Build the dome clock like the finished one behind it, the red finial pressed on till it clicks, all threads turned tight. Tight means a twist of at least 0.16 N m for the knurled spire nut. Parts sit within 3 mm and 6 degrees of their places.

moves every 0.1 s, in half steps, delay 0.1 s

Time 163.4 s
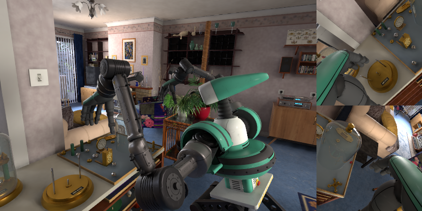C513 R514551490500600500426500568096t515488623i521606624m504606625r487607622l472604602e596527527 L456555388499600500573501432096t515512623i521394624m504394625r487393622l472396602e505576338

hold
Lm500502500
Li498500500m500519499r500511501l500502501
Li496500500m500544485r500542494l502524507
Li495500500m502554462r502563467l506554496
Lm502539457r503549448l507560468
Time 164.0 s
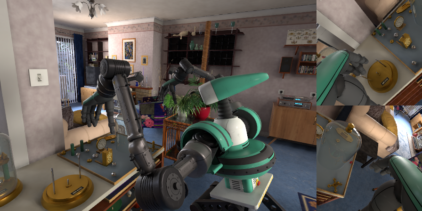C513 R514551490500600500426500568096t515488623i521606624m504606625r487607622l472604602e596527527 L456555388499600500573501432085t515512623i518395624m504429616r487425619l473412608e505576338

Li498500500m502516470l505537455
Ll501510466
Lm500501494
Lm500500496r500500498l500498495
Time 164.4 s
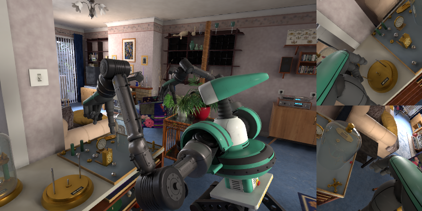C513 R514551490500600500426500568096t515488623i521606624m504606625r487607622l472604602e596527527 L456555388499600500573501432072t515512623i515395624m506456578r490460571l478462564e505576338

Lm500500497r500499496l501499497 B501501495
B503505481
Lr500500498l500500499 B505509463
Lr500500499 B508513449
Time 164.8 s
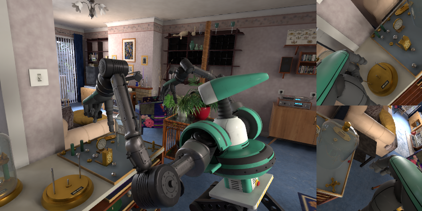C513 R516551493499600500429500570096t515488623i521606624m504606625r487607622l472604602e598527527 L453555393499600500571501429072t515512623i515394624m506456574r490460567l479461560e502576340

B509515440
B510516437
B509515439
B508513448
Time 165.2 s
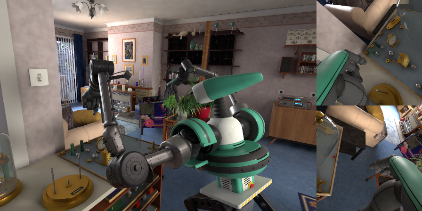C513 R521551505500600500443500582096t515488623i521606624m504606625r487607622l472604602e608527524 L442555418500600500557501418072t515512623i515394624m506456574r490460566l479461560e482576356

B506509462
L503498499 B503505480
hold
R503498497
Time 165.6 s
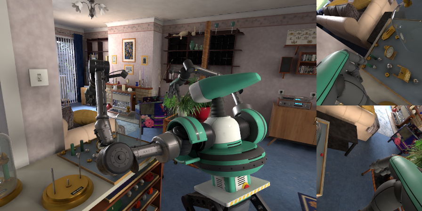C513 R525551512500600500451500587096t515488623i521606624m504606625r487607622l472604602e615527521 L438555433500600500549500413072t515512623i515394624m506456574r490460566l479461560e470576370

hold
hold
hold
R517492522 L478518513501502498500t500497501i500503501
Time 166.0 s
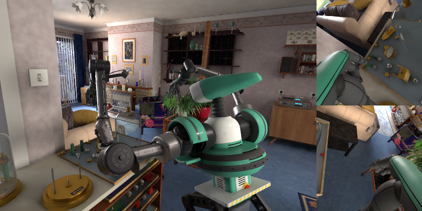C513 R526551511500600500451500587096t515488623i521606624m504606625r487607622l472604602e615527521 L438555432500600500549501413072t515512623i515394624m506456574r490460566l479461560e470576369

R536484544500502500500 L455538523501504496500t500491502i500508502e493514506
R549486566500506500500 L439556530502508494500t500489501i500511501e493520508
R557492578500510500500 L432566536505510493500t500488500i500513499e490520509
R562496582500512500500 L429576539505512493500t500491497i500511493e489514511
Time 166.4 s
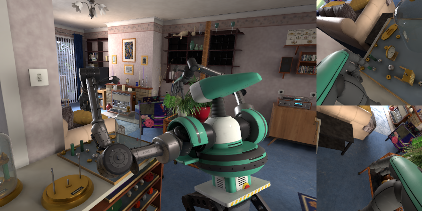C513 R533548522499600500453500588096t515488623i521606624m504606625r487607622l472604602e622529524 L428564437503600502545500411056t515502625i515405626m506456574r490460566l479461560e469578370

R565496581500514500500 L431576540505516493500t500491492i500512486
R569496576501514498500 L436576544503516493500t500488484i500511484
R572494573503514499500 L438576549503516493500t500490485i501510489
R576494568503512499500 L443576557505516493500t501490490i501503496
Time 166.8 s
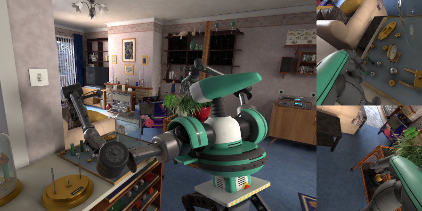C513 R548547540499600500462500593096t515488623i521606624m504606625r487607622l472604602e634534527 L414581447510599503535500406033t516487613i516422609m506456574r490460566l479461560e467579374

R580494564500508500500e561524498 L449574564505516493500t500496496i500503499
R588492556500504500500e565526493 L458568574503514493500t500497499i500502500
R593490549e566530491 L468564582503510493500t500498499l500500499
R598490540500498500500e566536489 L482558590504506491500t501492499i501508498m500500497r500500497l500500498e477476564
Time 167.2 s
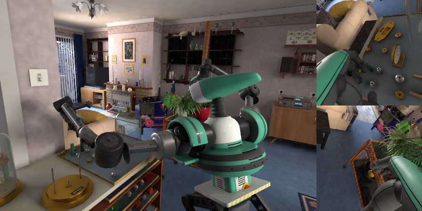C513 R566546553499600501467499594096t515488623i521606624m504606625r487607622l472604602e647540527 L403597461517598504524500403024t516481606i516426607m506456574r490460566l479461560e461576384

R601490533500494500500e566536485 L496550597504502491500t501500500i500502500m500500499r500500499l501500500e482474564
R603490523500492500500 L508540600503498493500t501495499i501505498m500500498r500500499l501500499e485480561
R604490515500490500500 L521540600504496491500t500503500i499496501m500500502r500500502l500500501e488486558
R600490507501488498500 L527540596504494489500e493490551
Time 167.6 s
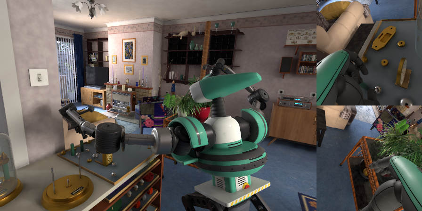C513 R588544560498600500463499593096t515488623i521606624m504606625r487607622l472604602e662548524 L403607482524597505523499403017t517476606i517432606m506456572r490460565l479461559e456571399

R601488501501488498500 L530544589504494491500e494496549
R601490494501490498500 L525554572504496491500t500501501e496502543
R602492491501490498500 L521560557504500491500e498504542
R600496485499492497500 L511554537503500493500
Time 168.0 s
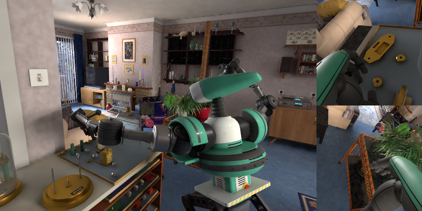C513 R610542561499600501455498589096t515488623i521606624m504606625r487607622l472604602e674556519 L408618499532595508526500403022t517479606i517427607m506456574r490460566l478461560e455570410

R596500484499494497500 L506544517502500494500
R580508488 L502524505
R559516493
R531512497 L500498500502500501500
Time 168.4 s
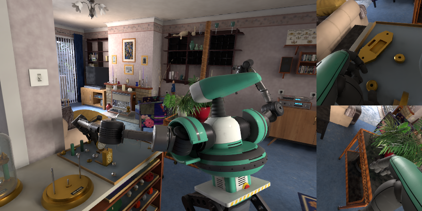C513 R629543558499600501451499587096t515488623i521606624m504606625r487607622l472604602e681565513 L410626503535593509525500403022t517479607i517427607m506456574r490460566l478461560e454572415

R511504500
hold
hold
L500512500
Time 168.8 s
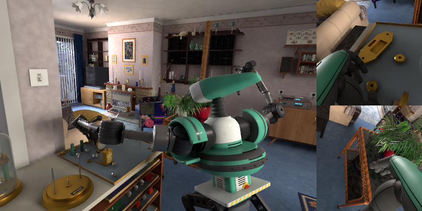C513 R632544558500600501451499587096t515488623i521606624m504606625r487607622l472604602e683567512 L409626503535593510525501403022t517479607i517427607m506456574r490460566l478461560e454572415

L502526501
L502530501
L500528500t500497500i500503500
L498520499t500495500i500505500
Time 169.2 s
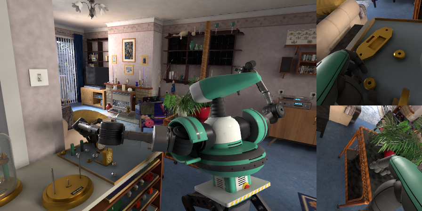C513 R632544558500600501451499587096t515488623i521606624m504606625r487607622l472604602e682567512 L410631503535593510525501403022t517479607i517427607m506456574r490460566l478461560e454573416

L500514500
Li500505500
Lt500498500i500505500
Li501505500
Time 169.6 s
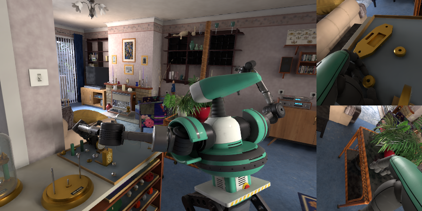C513 R632544558500600501451499587096t515488623i521606624m504606625r487607622l472604602e682567512 L410633503535593510525501403015t517474607i517433608m506456574r490460566l478461560e454575416

Lt501497500i501505500
Lt501496500i500500499
Lt500499499i500501499r500500499
L500500500t500497498i500504498m500500498r500500498l500500498
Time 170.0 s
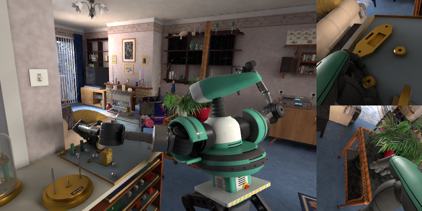C513 R632544558500600501451499587096t515488623i521606624m504606625r487607622l472604602e682567512 L410633503535593509525500403012t517473607i518435608m506456574r490460566l478461560e454574416

L500494500t500495498i501507498m500500497r500500497l501500497
L500486500m500500497r500500497
L500478500t500497499i501505498m500500497r500500497l501499497
L501476498t500499500i500503499m500500497r500500497
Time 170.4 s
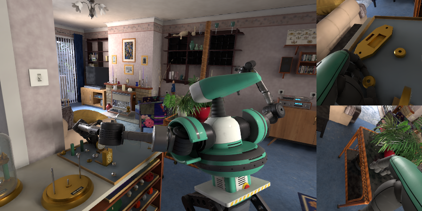C513 R632544558500600501451499587096t515488623i521606624m504606625r487607622l472604602e682567512 L410632503535593509525500403010t517472606i518437608m506456571r490460563l479461557e454574416

R501500498 L501484498t500499499m500500497r500500497l500500498
L500494500m500500497r500499498l500499498
Li501504498
hold
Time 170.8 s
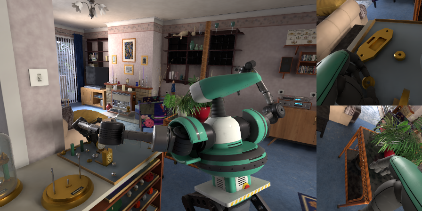C513 R632544558500600501451499587096t515488623i521606624m504606625r487607622l472604602e683567512 L410629503535593510525501403010t517472606i518437608m506456567r491459560l479459554e454573415

L500494500
L498476493498496499500
L496454483498492499500
L489438463498488499500
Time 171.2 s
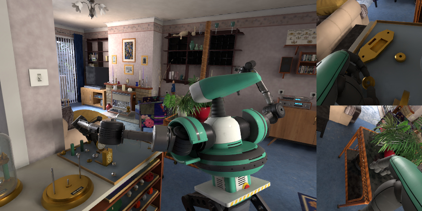C513 R632544558500600501451499587096t515488623i521606624m504606625r487607622l472604602e683567512 L409626502535593510527500404010t517472606i518437608m506456567r491459560l479459553e454572415

L480432441496484499500
L471440420496482499500t500497499i500504499
L466456405496482499500i500505499r499499499
L466470399494480498500t500496498i501505498m500499498l500500499
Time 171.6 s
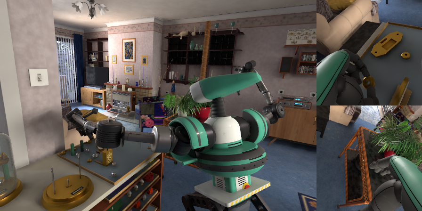C513 R632544558500600501451499587096t515488623i521606624m504606625r487607622l472604602e682567512 L404612488534593512539498408010t517472607i518437608m506456567r490459559l479459553e456569404

L470480396494480498500t500496498i501506497r500499498
L473484393494482498500t500495498i501507497m500499497r500499498l500500498
L478486392496482499500t500494497r500499498
L483486390496480499500
